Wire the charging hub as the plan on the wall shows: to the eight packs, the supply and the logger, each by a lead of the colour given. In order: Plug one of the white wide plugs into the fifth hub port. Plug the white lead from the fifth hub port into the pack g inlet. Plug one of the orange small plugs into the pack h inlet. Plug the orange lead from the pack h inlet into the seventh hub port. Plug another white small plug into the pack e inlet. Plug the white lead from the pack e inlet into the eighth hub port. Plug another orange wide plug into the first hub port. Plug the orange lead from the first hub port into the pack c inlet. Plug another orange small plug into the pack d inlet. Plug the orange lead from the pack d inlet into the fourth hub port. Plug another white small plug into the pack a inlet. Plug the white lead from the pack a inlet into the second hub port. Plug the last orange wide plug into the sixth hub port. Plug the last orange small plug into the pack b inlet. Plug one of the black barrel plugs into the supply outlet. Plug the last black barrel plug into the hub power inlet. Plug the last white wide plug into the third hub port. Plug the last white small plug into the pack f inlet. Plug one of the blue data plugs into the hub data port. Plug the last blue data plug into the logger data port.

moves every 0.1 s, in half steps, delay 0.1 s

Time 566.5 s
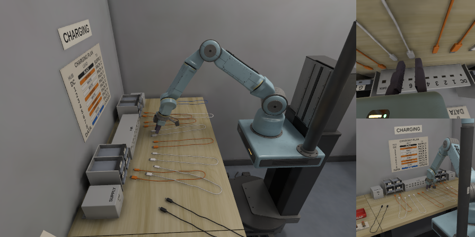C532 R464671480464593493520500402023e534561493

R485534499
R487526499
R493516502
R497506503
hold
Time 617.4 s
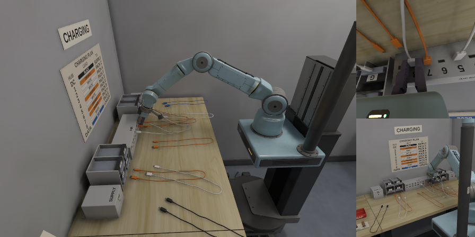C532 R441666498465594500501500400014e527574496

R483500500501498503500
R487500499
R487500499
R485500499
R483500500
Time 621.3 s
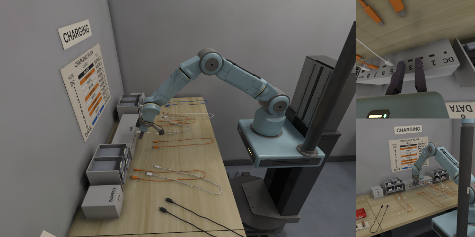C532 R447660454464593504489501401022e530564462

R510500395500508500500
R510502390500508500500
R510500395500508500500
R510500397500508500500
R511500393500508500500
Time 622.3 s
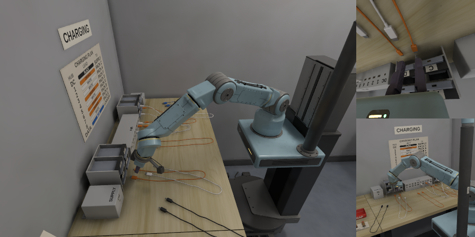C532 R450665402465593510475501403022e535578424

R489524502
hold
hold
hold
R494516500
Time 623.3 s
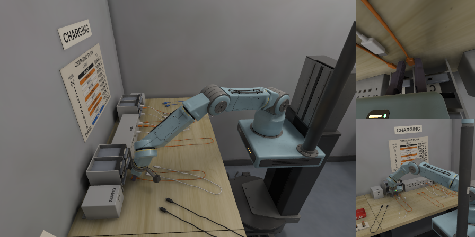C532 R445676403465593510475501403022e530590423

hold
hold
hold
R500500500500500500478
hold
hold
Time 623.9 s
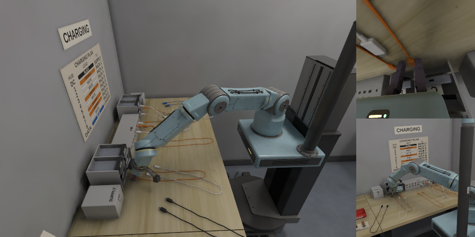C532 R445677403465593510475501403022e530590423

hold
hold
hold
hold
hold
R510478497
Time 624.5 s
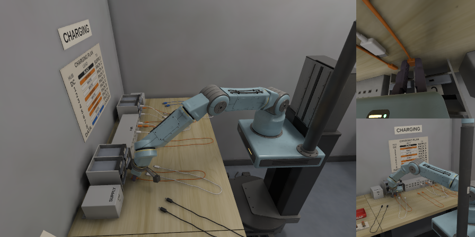C532 R445677403465593510475501403014e530590423

R517458500e512454509
R519446524499494502500e512434526
R515452555500490500500
R510470581498486499500
R500490601500482500500
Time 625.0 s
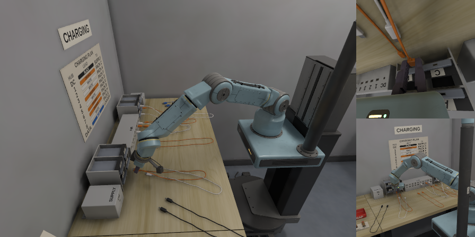C532 R449667409464593508479500402014e532577428

R495500609500480500500
R497500604500482500500
R497500604500482500500
R495502590500484500500
R488504564500490500500
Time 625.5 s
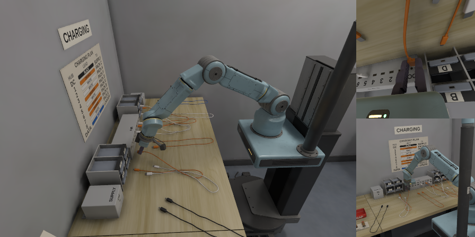C532 R448666437463593501496500400014e529568451

R483506534500494500500
R488506515
hold
hold
hold
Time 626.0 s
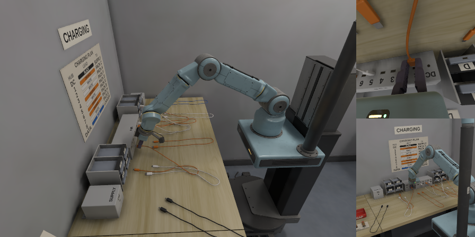C532 R446667446463593499502500400014e527569460

R497500501
R494500500501500498500
R491500501
R489500500
R491500501
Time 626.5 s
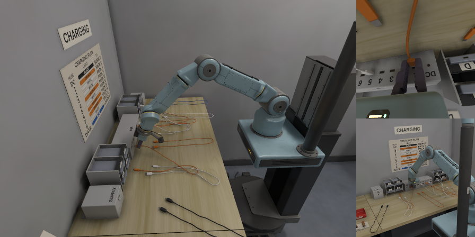C532 R445667446463593500502500400014e526570460

R490500498
R489500500
R489500500
R489500500
R485500501
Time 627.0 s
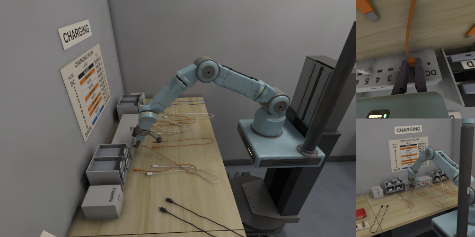C532 R442666446464593500502500400014e525572460

R483500500
R483500500
R485500501
R487500499
R485500501
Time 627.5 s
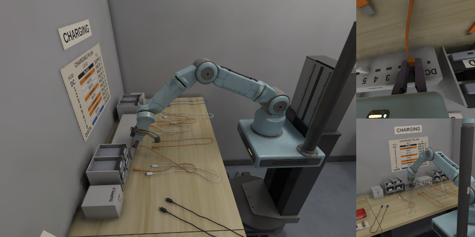C532 R441666446465594500502500400014e524573460

R483502500
R498502499500500500500
R498502499499500502500
hold
hold
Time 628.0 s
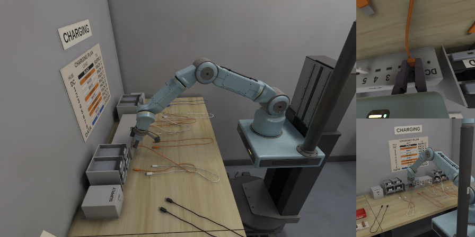C532 R441666446465594500501500400014e525573460

hold
hold
R497500501501498503500
R500500500
hold
hold
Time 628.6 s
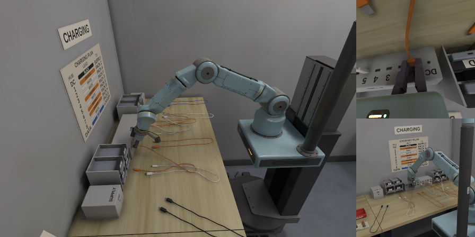C532 R441667446463593500502500400014e525573460

R500500500
R502500501
hold
hold
R503500499500500500510
R501500498500500500504
R501500498
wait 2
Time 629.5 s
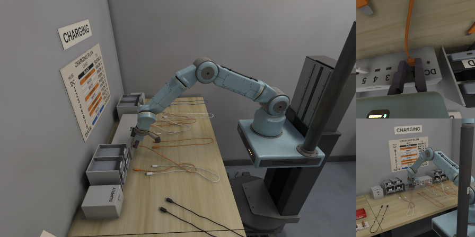C532 R441667446463593500502500400018e525572460

hold
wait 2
R506484500
R515468495500502500500
R520466476500504500500
R522478453500508500500
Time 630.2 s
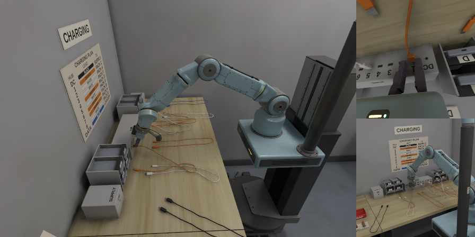C532 R444661444463593500501500400018e528568458

R523490429500512500500
R525498413500514500500
R526502405500514500500
R524504409500514500500
R513518428500512500500
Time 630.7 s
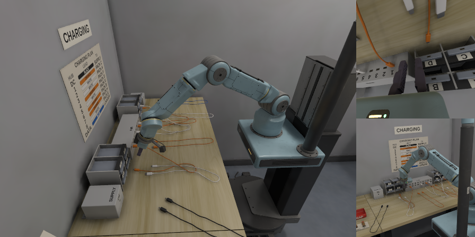C532 R450660421463593505488500401018e533567439

R501538447500510500500
R492544476
R490536494
R491520501
hold
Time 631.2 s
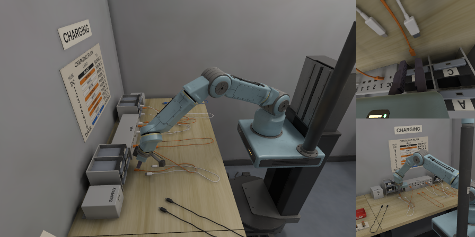C532 R449669414464593507484501401018e532575432

hold
R502500501
R500504500
R496514500
R489528502501502498500
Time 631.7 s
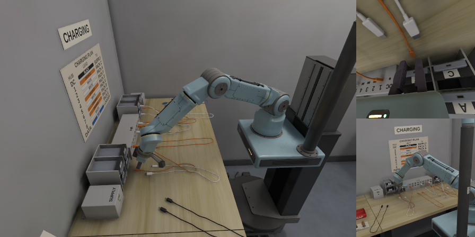C532 R449670414463593506484500401018e531576432

R486534503
R488532504
R492518503
R499506504
hold
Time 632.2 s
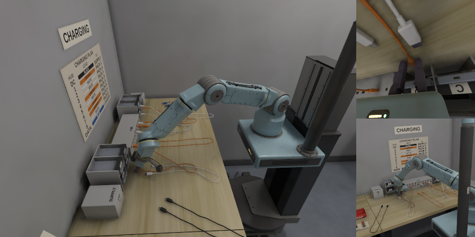C532 R446677415464593507483501401018e528583432

R499500502
R499500502500500500482
hold
hold
hold
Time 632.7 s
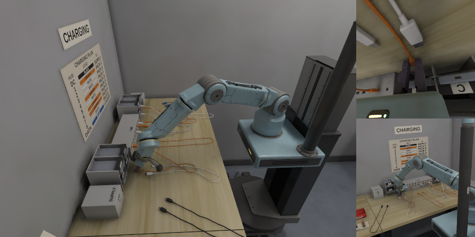C532 R446677416464593507483501401011e528583432

hold
hold
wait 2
R508480497
R514460490500498500500
R516452470500492500500
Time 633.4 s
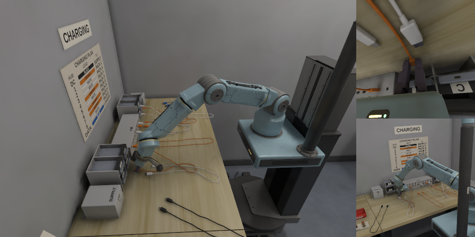C532 R447675415464593507483501401011e529581432

R514460447500484500500
R505474431499478502500
R497490428499478502500
R485506449500484500500
R479508471500490500500
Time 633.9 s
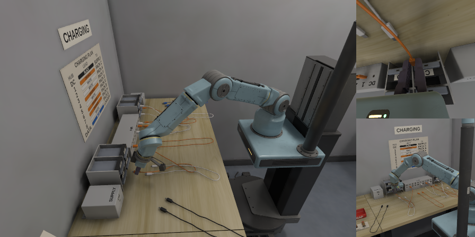C532 R449667401463593501498500400011e532578429

R487506489
hold
R500498500
hold
hold
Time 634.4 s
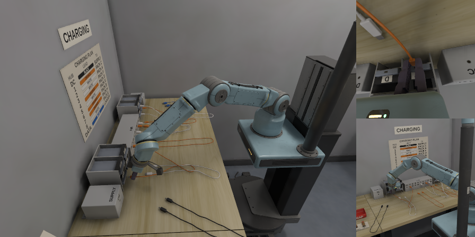C532 R446668397463593500502500400011e530582428

R494500500
R489500500
R489500500
R491500501
R491500501
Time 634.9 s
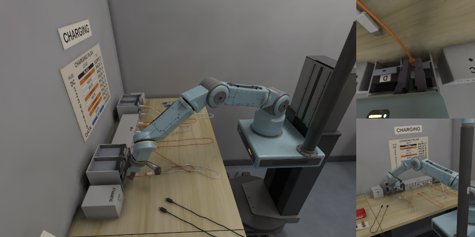C532 R444668397463593500502500400011e529585428

R491500501
R491500501
R489500500
R487500499
R485500499
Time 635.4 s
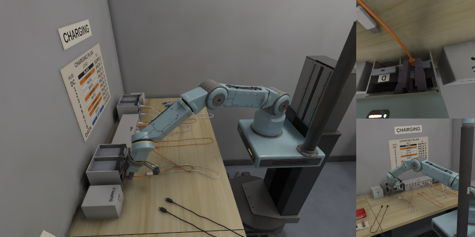C532 R443668397464593500502500400011e529586428

R485500501
R485500501
R487500501
R487500501
R485500501
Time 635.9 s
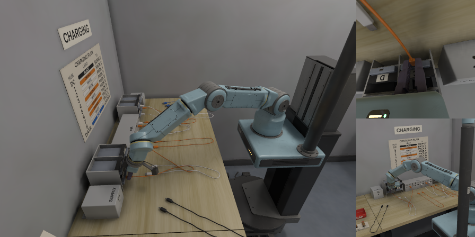C532 R442668397464593500502500400011e528588428

R483500500
R498502499500500500500
R497502501499498502500
hold
hold
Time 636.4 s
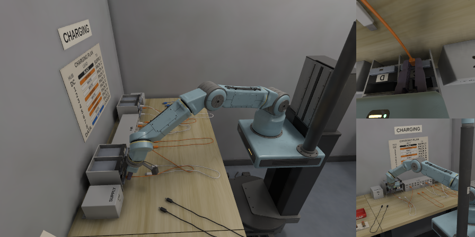C532 R442668397464593499502500400011e528588429

hold
hold
R497500501501500503500
R499500502
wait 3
R502500501
hold
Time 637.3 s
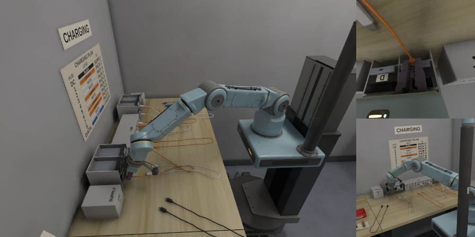C532 R442668397464593500502500400011e528587428

hold
R502500501500500500510
R503500499500500500504
hold
hold
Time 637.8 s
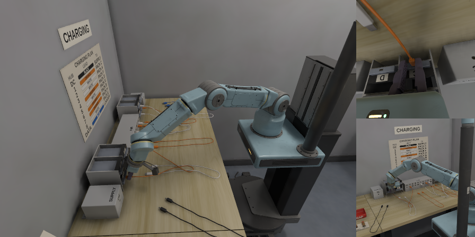C532 R442668397463593499502500400016e528587428

hold
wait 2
R507482498
R514466503500500500504
R522466526
R528482551
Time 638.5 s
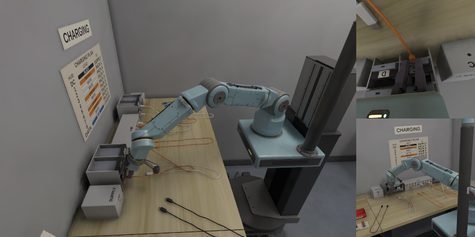C532 R444663398463593499502500400019e531580430

R532490574500498500500
R535496588
R535500595500498500500
R535500595
R535500593501498498500
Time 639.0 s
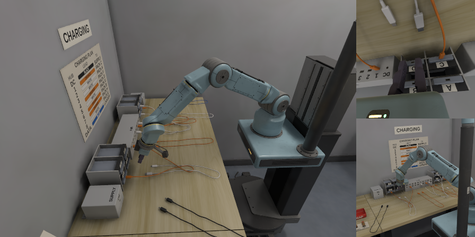C532 R453661420463593499504500400019e534563443

R535500595501498498500
R534500596500498500500
R535500595500498500500
R535500593500498500500
R536500597500498500500
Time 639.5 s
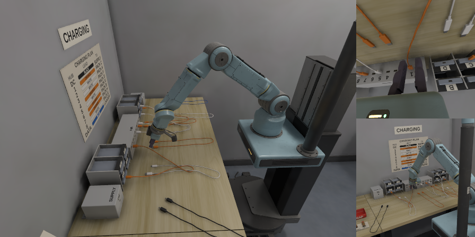C532 R463661446463593498506500400019e537554460

R534502590501498498500
R530506584501498498500
R513516554500498500500
R498526527
R495520507
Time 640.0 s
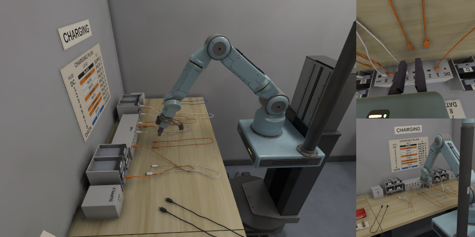C532 R470663466463593498508500400019e538551473

hold
hold
hold
R494516500
R487530499
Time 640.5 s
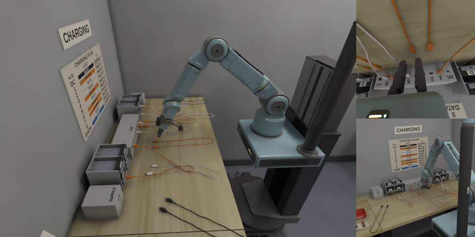C532 R469665467463593498508500400019e537553473

R484538498
R485536499
R487534499
R487530499
R493518502
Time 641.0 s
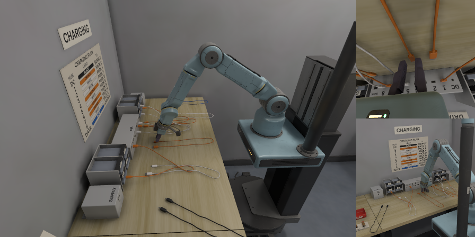C532 R466674467463593498508500400019e531561472

R497508503
hold
hold
R499500502500500500481
hold
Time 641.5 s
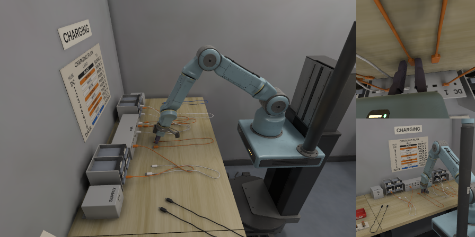C532 R465677467463593498508500400019e530563472

hold
hold
hold
hold
hold
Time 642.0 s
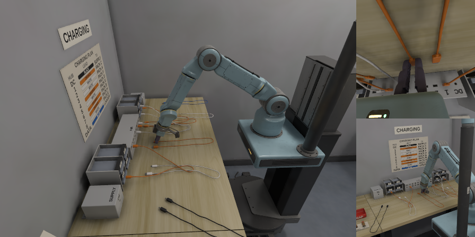C532 R465677467463593498508500400011e530563473

hold
R509480499
R518456498
R525432497
R522430487
R501452453501502498500
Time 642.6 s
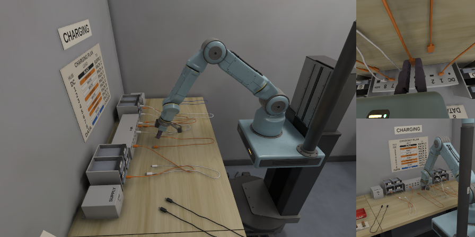C532 R469664466463593498508500400011e537552472

R474478417
R457498400500502500500
R457500400499504502500
R459500399
R456500396500504500500
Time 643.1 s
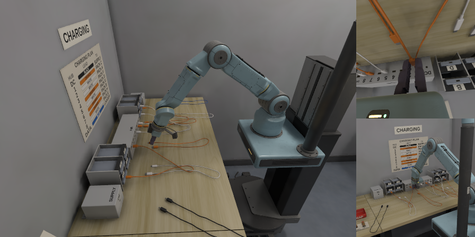C532 R461661443463593498505500400011e536555458

R458500403e484542440
R459502405500502500500e485546445
R462510426499502502500e483550455
R467520451499502502500e484548470
R473528477e480544486
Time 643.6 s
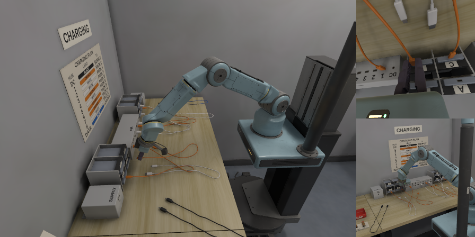C532 R449664419463593500502501400011e531570440

R477530493
R487520501
R496506500
hold
hold
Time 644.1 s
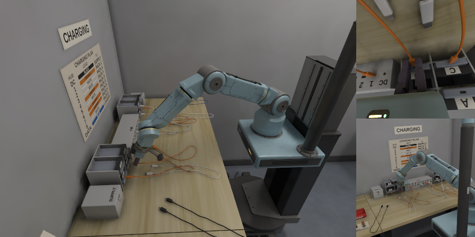C532 R445668418463593499502500400011e528575440

R499500502
R495500502
R490500503501502498500
R491500501
R491498501
R491498501
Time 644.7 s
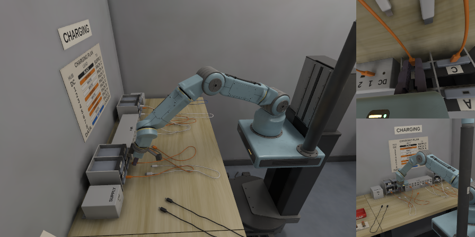C532 R444668418464593500502501400011e528577440

R490500498
R490500498
R490500498
R487500499
R485500499
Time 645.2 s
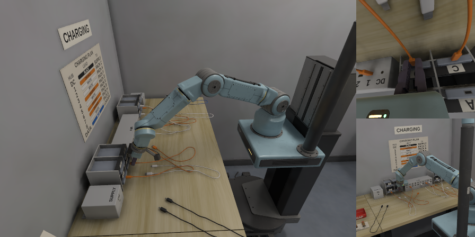C532 R442668418464593500501501400011e527579440

R485500501
hold
R489500500
R487500499
R485500501
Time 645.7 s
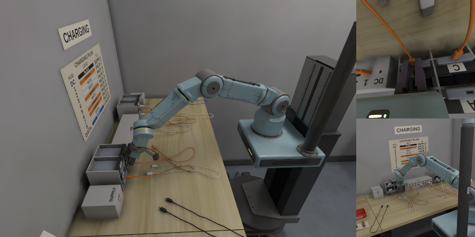C532 R441668418465594500501501400011e526580440

R483500500500498504500
R498502499500500500500
R498502499499500502500
hold
hold
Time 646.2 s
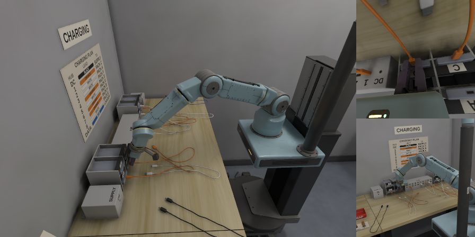C532 R441668418465594500501501400011e526580440

hold
hold
R497500501501498503500
hold
R500500500499500502500
hold
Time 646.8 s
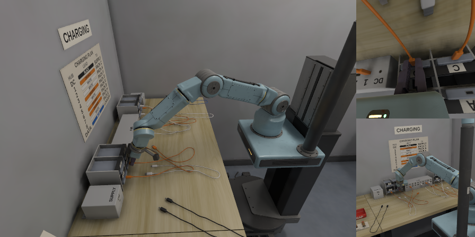C532 R441668418464593500502501400011e526580440

hold
hold
R502500501
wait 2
R503500499500500500510
R501500498500500500504
hold
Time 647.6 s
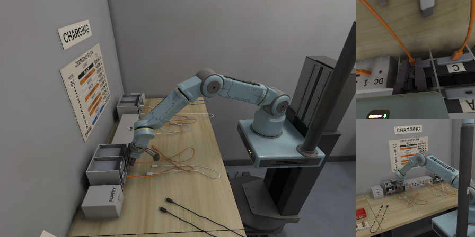C532 R441668418463593500502500400018e527579440

hold
hold
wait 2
R507484498
R516468502500500500508
R527464514
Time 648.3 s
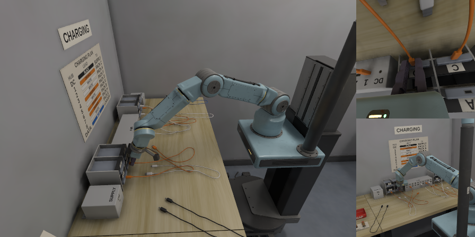C532 R442667417463593500502500400015e527578440

R534474534
R545486556500498500500
R553494569500496500500
R557500575501496498500
R557500575501496498500
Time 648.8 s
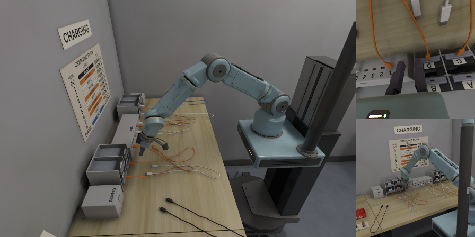C532 R453661429463593499503501400023e533563447

R557500575500496500500
R556500577
R551504573500498500500
R545510567500496500500
R523520541
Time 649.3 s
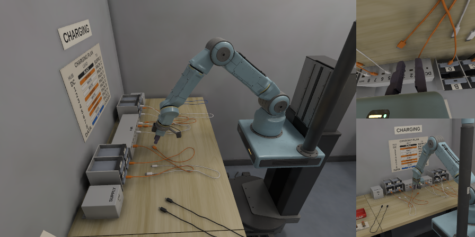C532 R468661449463593498506501400023e539552460

R502528518
R495522502501500498500
hold
hold
R503486499500504500500
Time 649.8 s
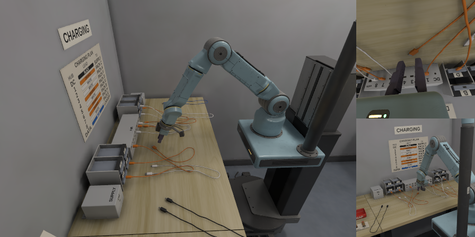C532 R471666455463593498508501400023e537553463

R507476498500510500500
R503480497500520500500
R496494494500528500500
R490500492500532500500
R492500493500534500500
